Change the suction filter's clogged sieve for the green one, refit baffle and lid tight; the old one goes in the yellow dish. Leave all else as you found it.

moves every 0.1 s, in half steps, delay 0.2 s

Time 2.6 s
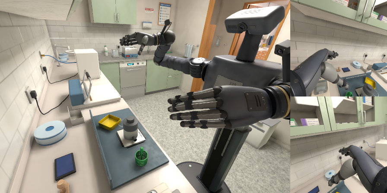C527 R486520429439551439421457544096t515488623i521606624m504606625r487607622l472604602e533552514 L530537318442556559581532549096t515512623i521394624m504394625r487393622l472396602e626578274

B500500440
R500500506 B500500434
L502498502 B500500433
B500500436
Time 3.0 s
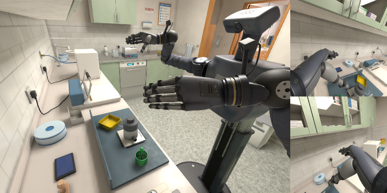C527 R492520458428551453431457559096t515488623i521606624m504606625r487607622l472604602e554552530 L513537340455556569589532532096t515512623i521394624m504394625r487393622l472396602e602578277

B500500443
B500500454
B500500469
R500500496 L500500496 B500500485
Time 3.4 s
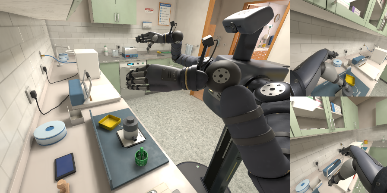C527 R501520478422551464441457568096t515488623i521606624m504606625r487607622l472604602e576552541 L505537358465556575593532519096t515512623i521394624m504394625r487393622l472396602e579578284

R500498492 L502500494
R500498494
hold
R500500502
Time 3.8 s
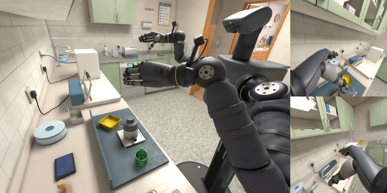C527 R503519480421551466443457570096t515488623i521606624m504606625r487607622l472604602e579552542 L503537361467556576593532516096t515512623i521394624m504394625r487393622l472396602e576578285

hold
hold
hold
L492512512498506498500t500499500i500501500m500502500r500502500l500501501
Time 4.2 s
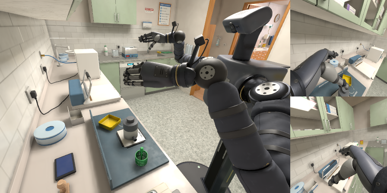C527 R503520481421551466443457570096t515488623i521606624m504606625r487607622l472604602e579552542 L503537361467556576593532516096t515512623i521394624m504394625r487393622l472396602e576578285

L483526526492516496500t500490501i500510501m500510500r500510500l500507504
L475536535484532494500t500489501i500513501m500512500r500512500l500508504
L471542537478546492500t500485501i500514501m500512500r500512500l501508504
L471546535472554493500t500487500i500512500m500512500r500512500l501509504
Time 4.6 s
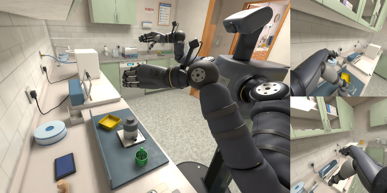C527 R503519480421551466443457570096t515488623i521606624m504606625r487607622l472604602e579552542 L500544367483564575596529496083t515502624i521406625m504404625r488403622l472403606e572579288

L475546533470556497500t500487500i500511500m500512500r500512500l500507503
L477546534470556501500t500496500i500501500m500501500r500507500l500507502
L479546534470556505500t501482499i500508500m500505500r500506500l500507501
L481548532472556509500t500498500i500502500m500501500r500503500
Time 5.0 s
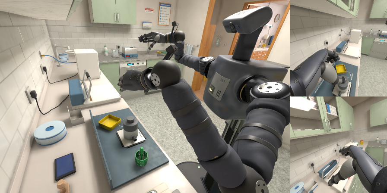C527 R503520480421551466443457570096t515488623i521606624m504606625r487607622l472604602e579552542 L496553373511578562587522456060t515490624i521416626m504415625r488415622l472411609e559576297

L483550530472556513500t501483498i500511499m500507499l500503500
L483550530474556515500t499506500i500499500m500503500
L485548528476556518500
L489550526478556520500i500496500
